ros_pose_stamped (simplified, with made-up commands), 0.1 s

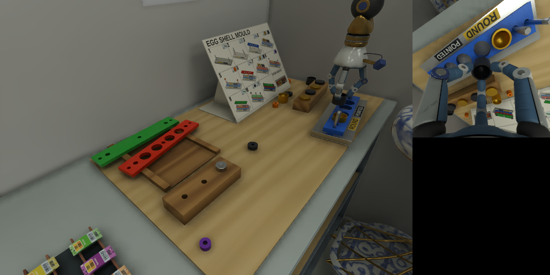R 393 15 107, 0 0 -100, 82 58 0, 35, tips 0 -25 146, 23 14 146, -21 13 147. Base. Camera 203 824 425, 60 -58 -55, -72 -70 -5
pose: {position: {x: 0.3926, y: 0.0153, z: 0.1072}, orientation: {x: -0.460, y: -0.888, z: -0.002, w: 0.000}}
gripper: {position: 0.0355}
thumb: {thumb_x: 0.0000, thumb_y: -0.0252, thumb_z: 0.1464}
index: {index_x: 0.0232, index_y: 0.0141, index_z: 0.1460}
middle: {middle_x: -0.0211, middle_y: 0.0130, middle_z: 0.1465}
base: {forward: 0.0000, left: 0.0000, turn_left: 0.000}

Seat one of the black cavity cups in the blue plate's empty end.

pose: {position: {x: 0.3870, y: -0.0290, z: 0.1045}, orientation: {x: -0.453, y: -0.892, z: -0.001, w: 0.000}}
gripper: {position: 0.0209}
thumb: {thumb_x: 0.0000, thumb_y: -0.0173, thumb_z: 0.1436}
index: {index_x: 0.0126, index_y: 0.0085, index_z: 0.1420}
middle: {middle_x: -0.0111, middle_y: 0.0072, middle_z: 0.1422}
base: {forward: 0.0000, left: 0.0001, turn_left: 0.000}
